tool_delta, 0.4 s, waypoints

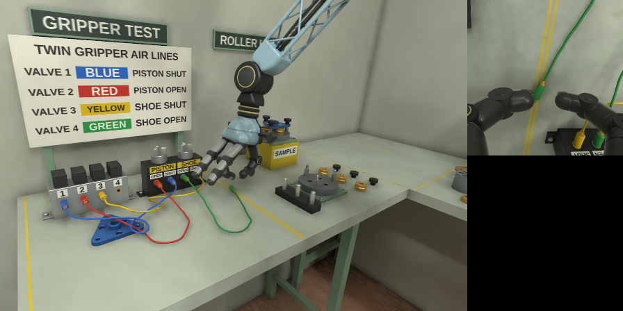R 26 320 736, -11 98 -13, -71 -17 -68, 24, tips 0 -25 157, 30 124 157, 0 22 160, -30 125 157. Camera 369, 2 33 95, 100 -5 0

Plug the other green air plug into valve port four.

R498500501500499500501t500500500i500500500m500500500r500500500
